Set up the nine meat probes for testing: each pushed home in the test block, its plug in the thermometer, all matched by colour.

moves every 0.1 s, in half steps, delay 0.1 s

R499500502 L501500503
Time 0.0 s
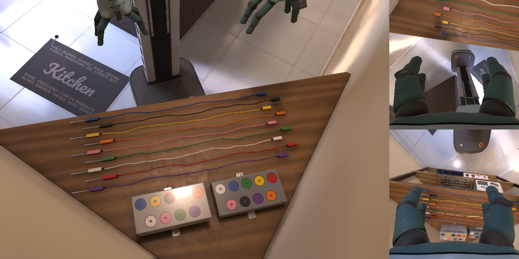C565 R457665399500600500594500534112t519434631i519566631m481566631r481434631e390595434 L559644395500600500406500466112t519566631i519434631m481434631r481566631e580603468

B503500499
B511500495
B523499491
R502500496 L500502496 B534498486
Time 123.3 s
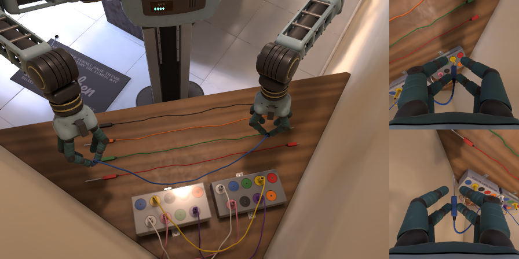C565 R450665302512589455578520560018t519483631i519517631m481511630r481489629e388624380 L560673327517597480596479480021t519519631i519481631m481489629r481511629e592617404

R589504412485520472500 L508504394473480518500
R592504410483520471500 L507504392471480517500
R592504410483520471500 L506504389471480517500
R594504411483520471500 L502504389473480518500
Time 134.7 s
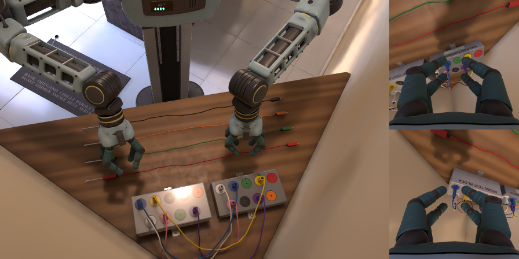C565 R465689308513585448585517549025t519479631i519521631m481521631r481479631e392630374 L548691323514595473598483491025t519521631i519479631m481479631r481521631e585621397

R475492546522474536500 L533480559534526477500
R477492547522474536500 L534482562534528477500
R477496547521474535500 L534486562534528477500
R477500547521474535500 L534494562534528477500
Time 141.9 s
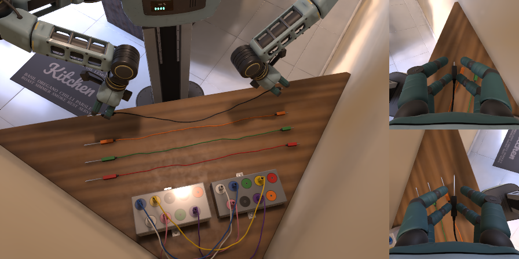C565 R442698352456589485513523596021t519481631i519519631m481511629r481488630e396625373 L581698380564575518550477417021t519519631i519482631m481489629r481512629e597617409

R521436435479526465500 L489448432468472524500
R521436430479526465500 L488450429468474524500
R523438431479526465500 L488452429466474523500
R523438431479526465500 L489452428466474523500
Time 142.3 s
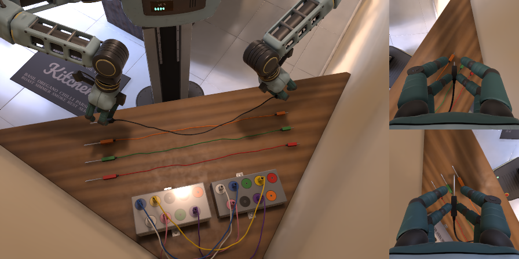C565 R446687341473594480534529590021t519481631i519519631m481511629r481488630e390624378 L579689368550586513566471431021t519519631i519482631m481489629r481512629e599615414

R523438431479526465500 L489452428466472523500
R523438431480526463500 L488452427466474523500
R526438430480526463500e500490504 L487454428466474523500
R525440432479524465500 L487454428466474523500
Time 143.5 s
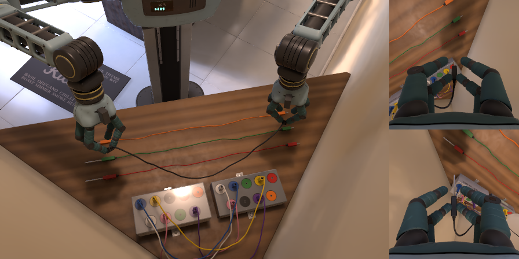C565 R456666313506591460573524564021t519481631i519519631m481511629r481488630e390622378 L573673339521597486593475471021t519519631i519482631m481489629r481512629e599614414

hold
hold
hold
R511496483496504494500 L501498480494496504500
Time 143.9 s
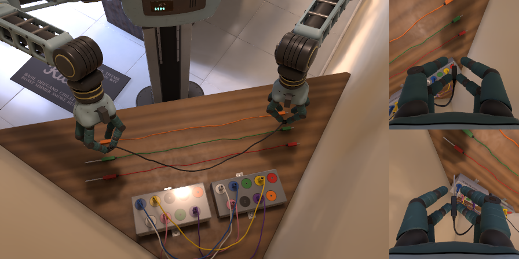C565 R456666313506591460573524564021t519481631i519519631m481511629r481488630e390622379 L573673339521597485593476471021t519519631i519482631m481489629r481512629e599614414

R521494462493510487500 L499496457489492508500
R537496436489514481500 L500498428482486513500
R547500420487516478500e543496468 L503500410479484516500
R556504405486518475500e553498462 L504504394476480517500e468518453
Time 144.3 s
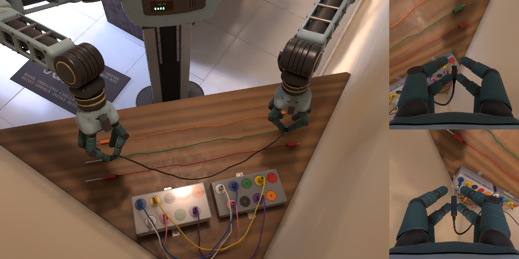C565 R460665306510589456578521559021t519481631i519519631m481511629r481488630e393622376 L573673331517597480595479478021t519519631i519482631m481489629r481512629e598615411

R561504396483520471500e562502457 L503504383472478520500e460522446
R566504390482522469500 L502504376470478519500
R567504388480524468500 L501504373470478521500
R573506394481522470500 L488506376470478519500
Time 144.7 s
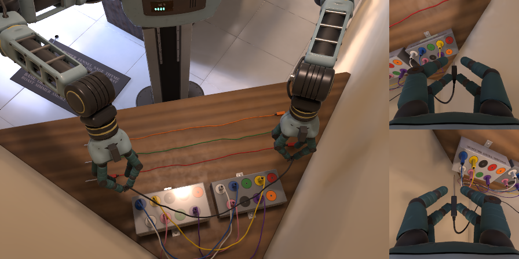C565 R471666287518583447587512548021t519481631i519519631m481511629r481488630e402622369 L573674311509594469599488492021t519519631i519482631m481489629r481512629e592619403

R581508404482520473500 L471508380471478517500
R589512430485516477500 L440518396477482515500
R594512460488512483500 L414528417481488511500
R589508496492508489500 L402548446488488505500
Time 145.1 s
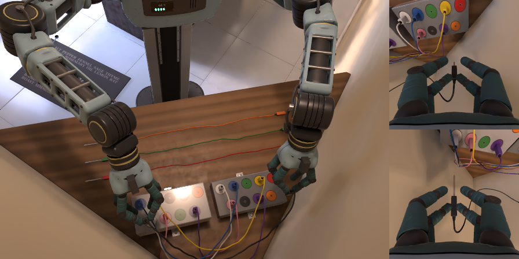C565 R484668271523575438593503537021t519481631i519519631m481511629r481488630e417626362 L567676290504590457600498505021t519519631i519482631m481489629r481512629e579626392

R580502529 L404562477493486501500
R548496564497504496500e506478505 L425552507496474500500
R515492590498506499500 L448528532498464499500
R489490606498506499500 L467504548498456499500
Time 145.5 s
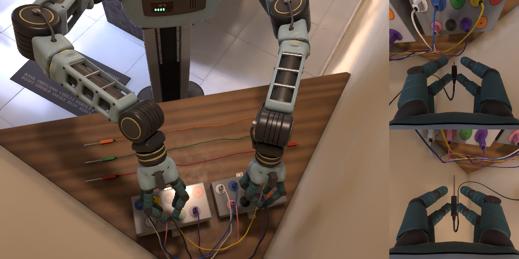C565 R496668276523573435594500534021t519481631i519519631m481511629r481488630e425625360 L553685286508589454599499516021t519519631i519482631m481489629r481512629e567632386

R479498608500506500500 L473500554498454499500
R479526590 L482522545497460501500
R485558566502504501500 L487550530499468502500
R492584534e491520496 L496574513501480503500
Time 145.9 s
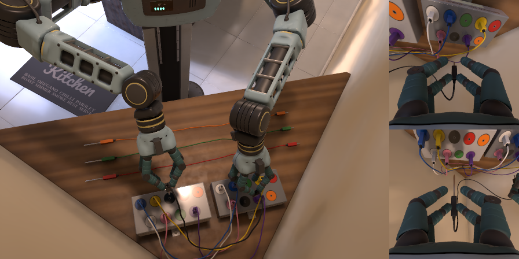C565 R493669292521572434595500531021t519481631i519519631m481511629r481488630e415620364 L548687294519588456592499540021t519519631i519482631m481489629r481512629e568626387

R498592513 L499582502
R502586501 L501576498
R502572501 L503564499
R502554501e504542487 L502548501
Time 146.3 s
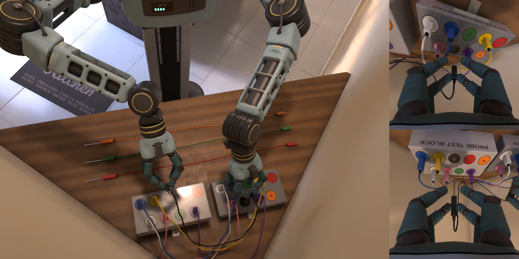C565 R493684294520572434595501530021t519481631i519519631m481511629r481488630e415625363 L548700294521588459589500546021t519519631i519481631m481489629r481512629e566632386

R499540502e501540489 L501534503
R500524500 L501522503
R500514500 L501514503
hold
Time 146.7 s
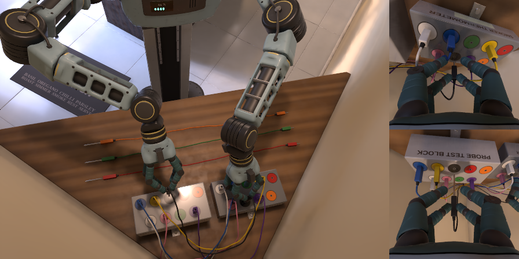C565 R493691294520572434595501530021t519481631i519519631m481511629r481488630e415631361 L548706293521588458589500546021t519519631i519482630m481489629r481512629e565636385

hold
hold
R501508503 L501506503499500497500
R501518503497500501500e503522495 L502512501
R501524503e503526495 L502518501
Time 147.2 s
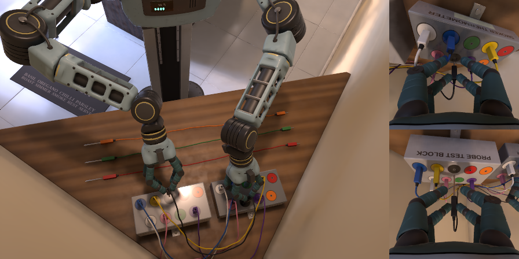C565 R493692294520572434595501530021t519481631i519519631m481511629r481488630e415631361 L548707293521588458589500546021t519519631i519482630m481489629r481512629e565636385

R501520503e503526495 L504518502
R501518503e502522496 L501516503
R501518503 L500514504
R502522501 L500514504
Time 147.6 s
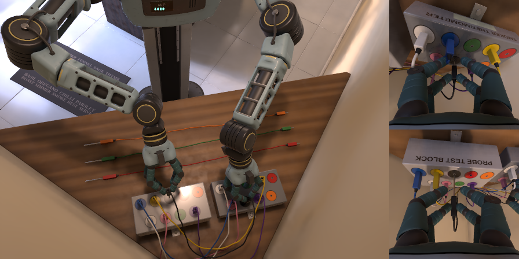C565 R493696294520572433595501530021t519481631i519519631m481511629r481488630e415635361 L549709293522588458589499546019t519519631i519483630m481489629r481512629e564638384

R500526500e502526496 L501516503
R502528501e502530496 L501516503
R499528502e502532496 L502514501
R502526501 L502514501
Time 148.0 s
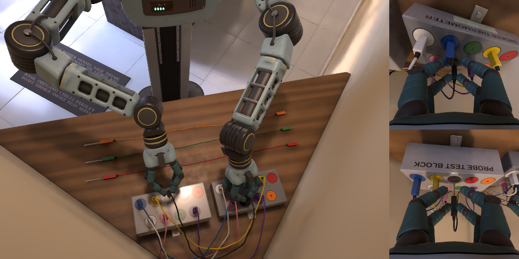C565 R493700294520572433595501530021t519481631i519519631m481511629r481488630e415639360 L548711293522588458589500546018t519519631i519485629m481489629r481512629e564639384

R500522500 L502514501
L502514501
hold
R501514498
